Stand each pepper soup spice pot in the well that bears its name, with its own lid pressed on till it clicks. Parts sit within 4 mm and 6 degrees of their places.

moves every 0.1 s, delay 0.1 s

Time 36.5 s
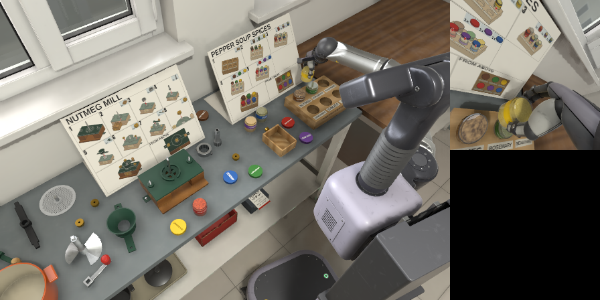C552 R585714519500600499499501600040t512512604i520566605m504565605r492536547e633665437

R554513527t503532491i498482496m501486496r500500499
R543525522501502499500i498481496m500485496
R529533515t503536488i498479495m500483495
R516531508t504540486i498477494m500481494
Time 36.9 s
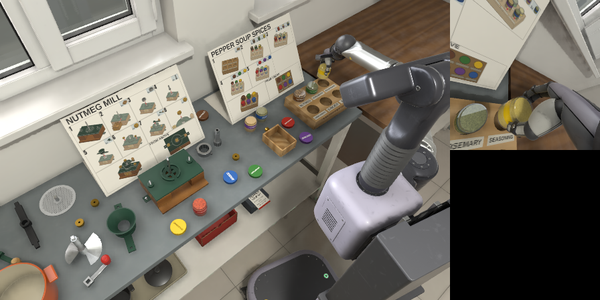C552 R602722528500600500502500600040t512512604i520565605m505565605r492536547e633669437

R506522502
Rt503533490i498481496m500485496
R500503499t503529492i497484496m499487496
Ri497484497
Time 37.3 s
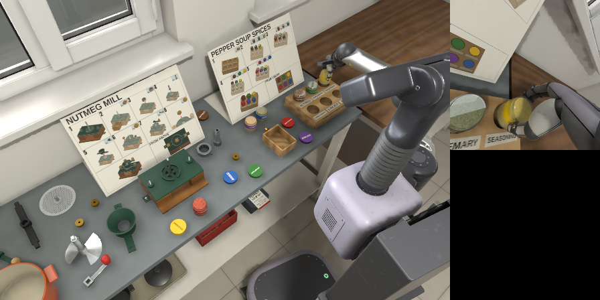C552 R604728529500600500502500600040t511512604i521565605m506565605r492536546e633672437

Rt504528493
hold
Rt504529492
R499498498
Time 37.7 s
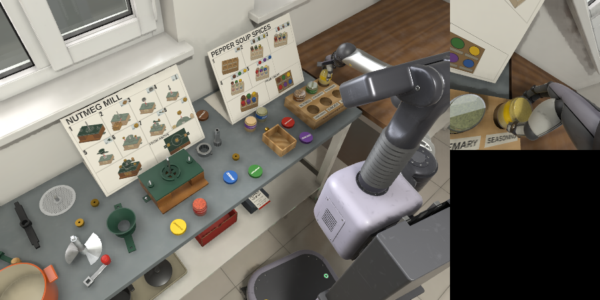C552 R604728529500600500502500600040t513512604i520565605m505565605r492536546e633672437

hold
hold
R499498499
hold
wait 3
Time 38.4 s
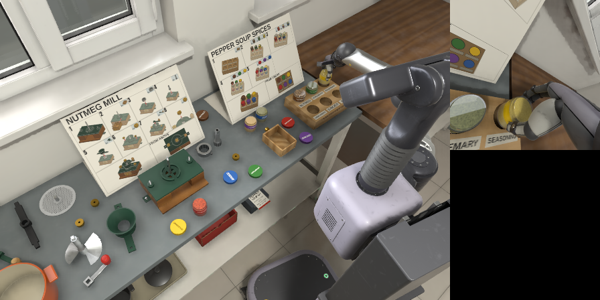C552 R603728529500600500502500600040t513512604i520566606m505565605r492536546e633672437

R500500499
R500503500
R500505500
R500506500
R500505499t502529492i498483496
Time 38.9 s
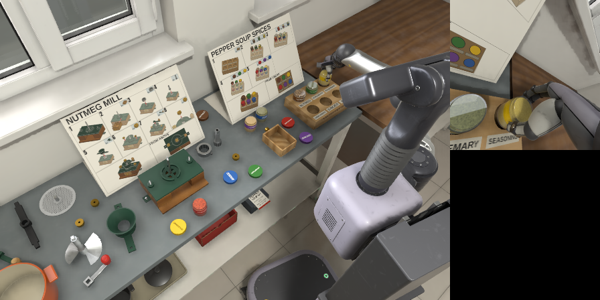C552 R603729529500600500502500600040t513512604i520566606m505565605r492536546e632673437

R500505499
R500505498
R500506499
R500506499
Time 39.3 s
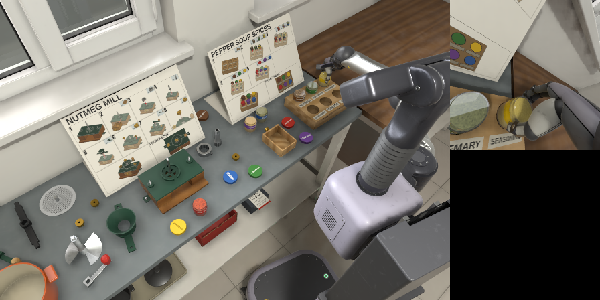C552 R604732529500600500502500600040t512512604i520565605m505565605r492536546e632673437

R500505499
R499505498
R499505498
R499505499
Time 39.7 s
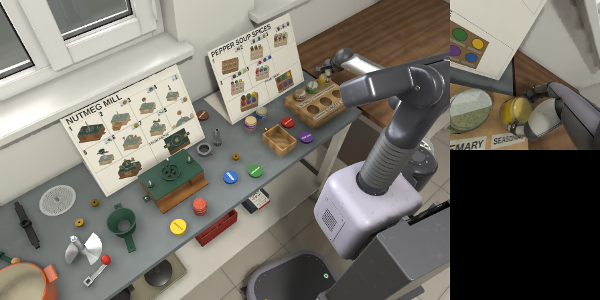C552 R604734529500600500502500600040t512512604i520565605m505565605r492536546e631674437

R500505499
hold
hold
hold
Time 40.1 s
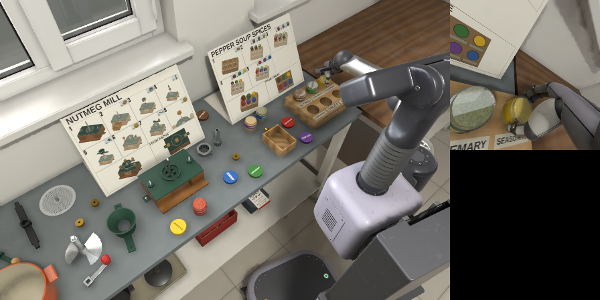C552 R604736529500600500502500600040t512512604i520565605m505565605r492536546e631675437

hold
hold
R499500499
R500500499
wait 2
Rt501515498i499491499m500494499
R500499499t499500500i500499500m500499500
R500498499t500499500i500502500m500501500
R499496499t500498500i500503500m500503500
R499489498t500497500i500504500m500504500
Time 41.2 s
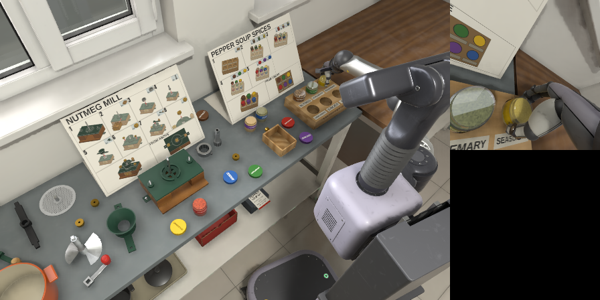C552 R604735529500600500502500600045t512509605i520567605m505567605r492536546e631675437

R497480496t500492500i500507500m500508500r500499502
R490469489500498501500t500489500i500512500m500512500r500498505
R482464479500496500500t501492500i500509500m500509500r500497505
R470470466500493500500r500499505e524487491
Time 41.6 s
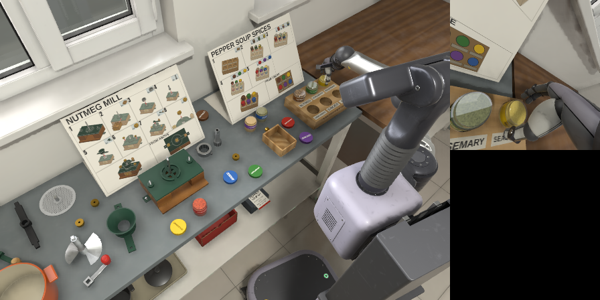C552 R601727526500600500500500600065t512500605i520578606m505578605r492534550e635671436

R461482455500491500500m501501500r500500504
R455492448500489500500r500501504
R454497445500488500500t500501500
R453499445499488500500t500501500r500500501
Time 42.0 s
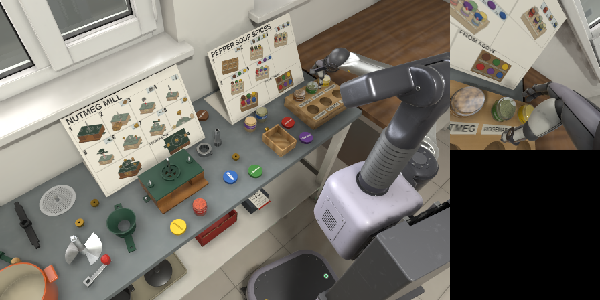C552 R587723510500600501488499599067t513499605i520579606m506579605r492534555e642668433

R453499445499487500500
R452500445499486500500
R453500445500486500500e496500502
R453500445500486500500e492502504
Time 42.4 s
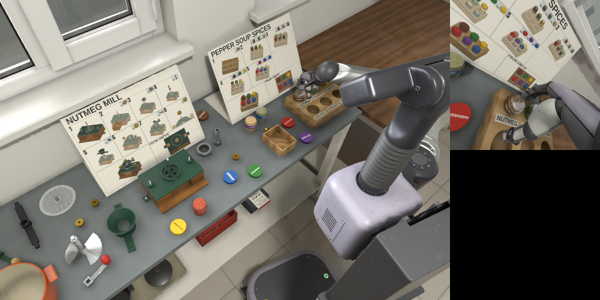C552 R570723491500600500473500596066t513500605i520579606m506579605r492534555e642667432

R453500445499485500500
R453499446499484500500
R452499446499484501500
R453499446500484501500
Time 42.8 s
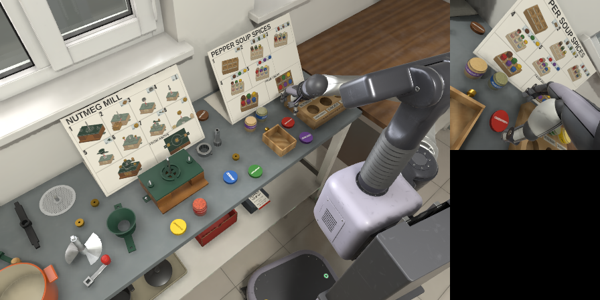C552 R554723473500600500456500590066t513500605i520579606m506579605r492534555e637666435

R453499445500484500500e471501510
R453499445500484500500
R453500445500484500500
R453500446500484500500
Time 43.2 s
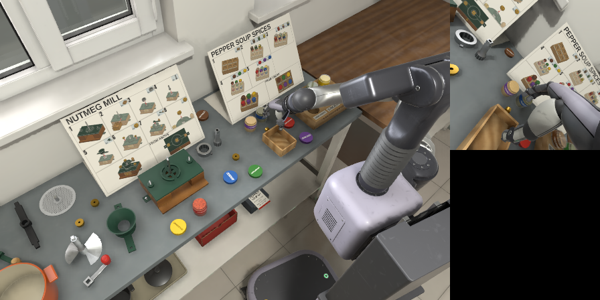C552 R537722454500600500439500579066t513500605i520579606m506579605r492534555e627666438

R453500446500484500500e456499506
R453499445499484500500e453500504
R453499445499484500500e452504502
R453499446500485500500
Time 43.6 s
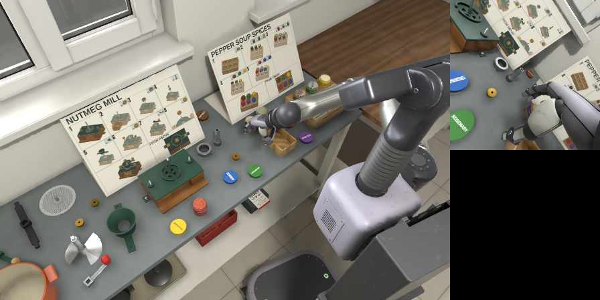C552 R521722435501600500425500566066t513500605i520579606m506579605r492534555e611666440

R453500446500485501500
R453500446500485501500
R453499445500485501500e448502488
R453499445500486500500e447504484
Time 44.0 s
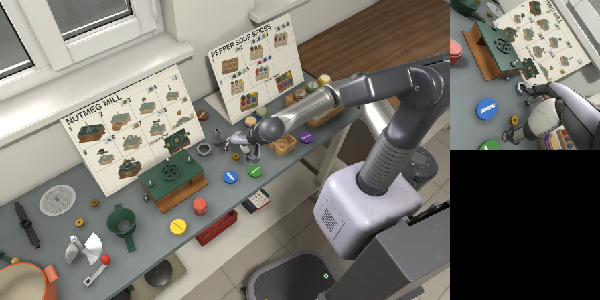C552 R504723417500600500414500552066t513500605i520579606m506579605r492534555e592666438

R453500445500486500500e446506479
R454502446500487500500e447506475
R455506446500487500500e450509472
R458511450500489501500
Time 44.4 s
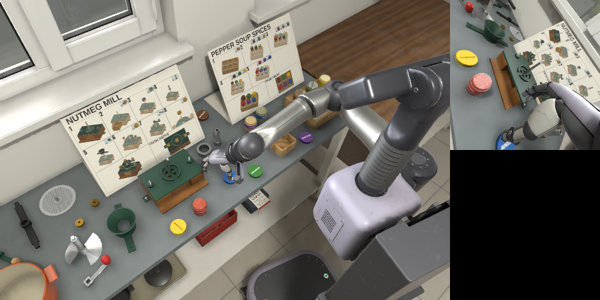C552 R488724398501600500407501537066t513500605i520579606m506579605r492534555e573668430

R463518456500491501500
R474522469500494501500
R485521482500496501500
R494515493
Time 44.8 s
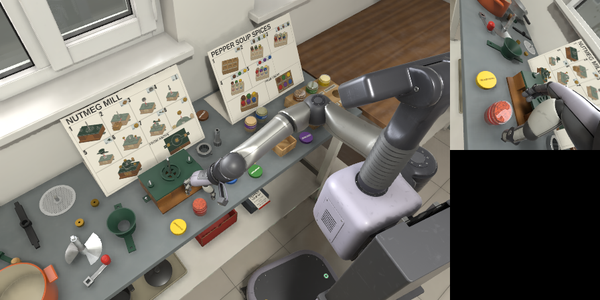C552 R478730386501600500404500529066t513500605i520579606m506579605r492534555e562672421

R498507498
hold
hold
hold
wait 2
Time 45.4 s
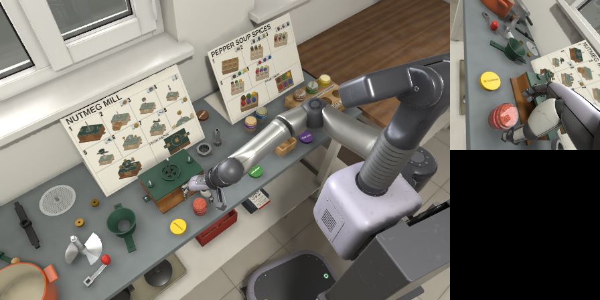C552 R477732386500600500404500528066t513500605i520579606m506579605r492534555e561673421

hold
R501500500
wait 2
R500499500
hold
R500500500
R500507500
R500514499
R500521499
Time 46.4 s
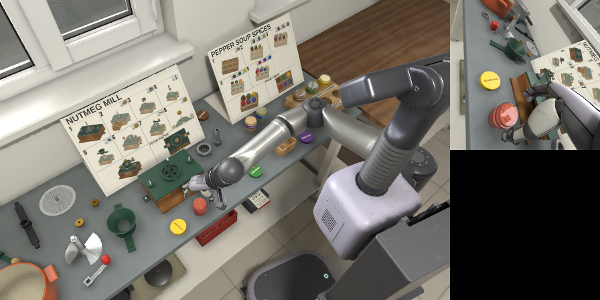C552 R477733386500600500404500528066t513500605i520579606m506579605r492534555e561674421

R500524499
R500522500
R500517500
R500509500
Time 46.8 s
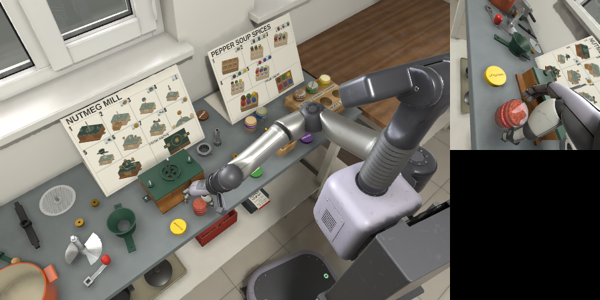C552 R477741386500600500404500528066t513500605i520579606m506579605r492534555e561678420

hold
hold
R500500499
hold
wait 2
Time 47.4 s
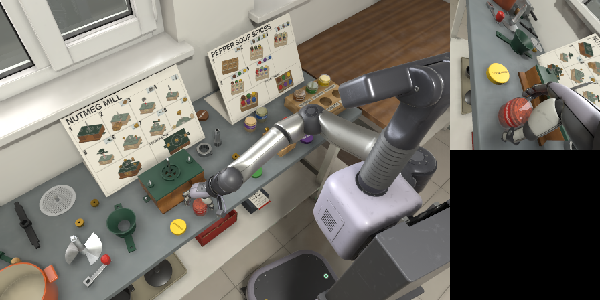C552 R477743386500600500404500528066t513500605i520579606m506579605r492534555e561679419

Rt500508500i500492500m500492500
Rt500512500i500489500m500488500
Ri500489500m500488500
Rt500511500i500489500m500488500
Rt500510500i500489500m500495500
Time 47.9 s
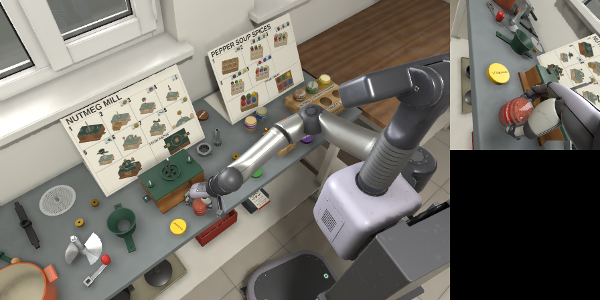C552 R477743386500600500404500528044t513510605i520567606m506567606r492534555e561679419

Rt500506499i499498499m500497499
Rt501522496i498492499m499491497r500500498
Rt503536489i498485496m499484494
R501495500t503538487i498482496m499481493r500500497e502501502
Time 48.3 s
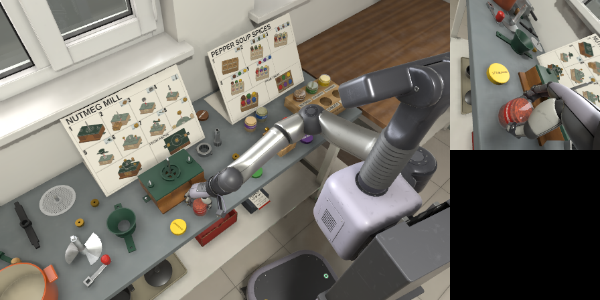C552 R477743386500600500404500528041t513512605i520566605m505566605r492534554e561679419

R501487501t503539486i498479495m500478493
R506476505500501500500i498479495r500500498
R512464512500503500500r500500498
R522459521500506500500r500500498
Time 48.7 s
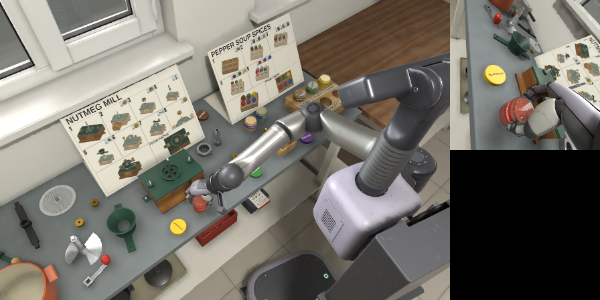C552 R479736387500600500404500529040t513513605i521565605m505566605r492534551e563675422

R533462531500509500500e533479528
R542471539500512499500t504538486i497480495m499479493r500500498
R547481545500514499500t503537487m499480493r500500498
R549488547500515500500
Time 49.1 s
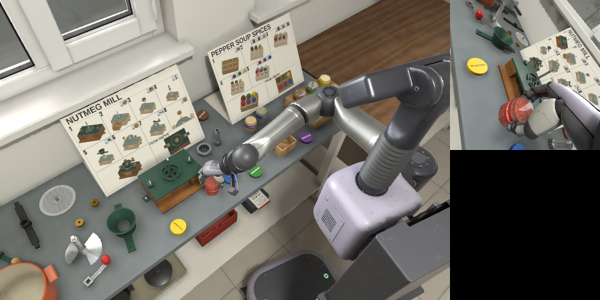C552 R491725400500600500409500541040t513513605i520565605m505566605r492534549e576668431

R550495548500516500500t503536488i498481496r500501499e552495523
R550498548500517500500r500501499e553498519
R550500548500518499500t503535488e553499515
R550500548500518499500r500501499e553498511
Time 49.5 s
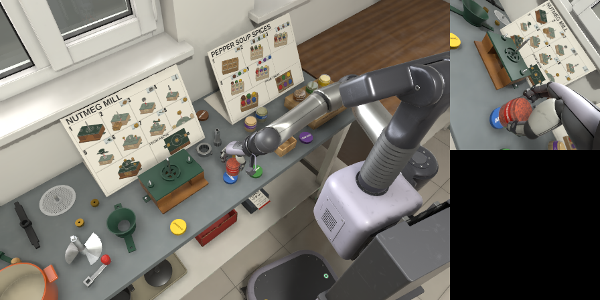C552 R509724416499600500419499559040t513513605i520566605m505566605r492535548e594667439

R550499548500519499500e552498507
R550499548500519499500e554498504
R550500547500519499500e551499500
R549499547500520500500e550499497
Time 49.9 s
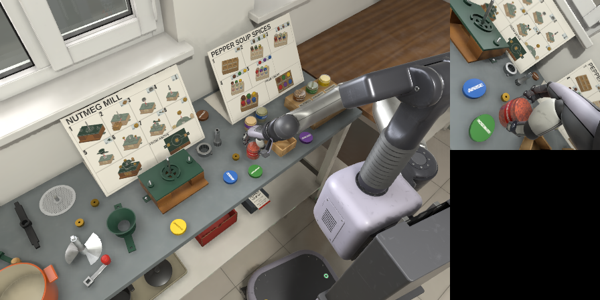C552 R527724433500600500434500575040t513513605i520565605m505565605r492536547e613666440

R549499547501520500500e547499494
R549500548501520500500e547499492
R549500547500520499500e543501490
R550499547500519499500e539501488
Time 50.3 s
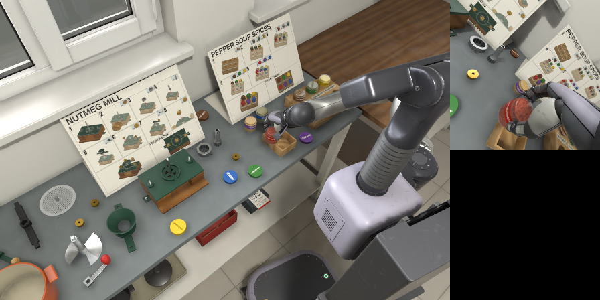C552 R544724450499600500454500589040t513513605i520565605m505565605r492536547e630666438

R550500547500519499500e536502487
R549499548500519500500e534502486
R549500547500519500500
R549499547500518499500
